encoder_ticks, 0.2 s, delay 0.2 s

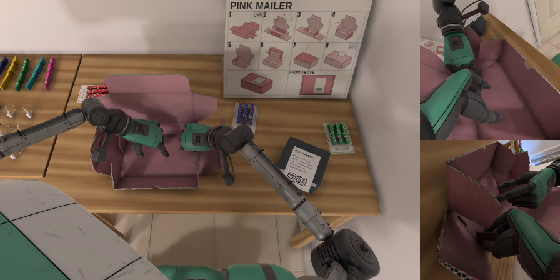R joints 35 42 -42 105 64 -51 -66, 524 -95 26, 52 3 -85, -2 100 2, 0, tips 15 39 124, 26 52 125, 3 49 124, -10 43 56, -22 42 51. L joints 78 38 -85 94 96 -53 -43, 477 24 44, 1 1 -100, -1 100 1, 39, tips 15 -11 127, 15 -84 129, 6 -45 63, -10 -42 56, -22 -41 51. Torso joints 221. Base. Camera 110 -143 781, 49 0 -87, 0 -100 0
2450,2526,1576,3244,2778,1468,1303,0,15,39,124,26,52,125,3,49,124,-10,43,56,-22,42,51,2931,2486,1077,3119,3145,1442,1561,39,15,-11,127,15,-84,129,6,-45,63,-10,-42,56,-22,-41,51,221,0,0,2048

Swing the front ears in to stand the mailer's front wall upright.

2451,2518,1569,3223,2783,1467,1292,0,20,63,113,21,39,119,5,41,120,-10,44,56,-21,41,52,2945,2489,1074,3124,3155,1436,1566,54,15,-2,126,15,-93,127,6,-44,72,-10,-41,64,-21,-39,59,221,0,0,2048
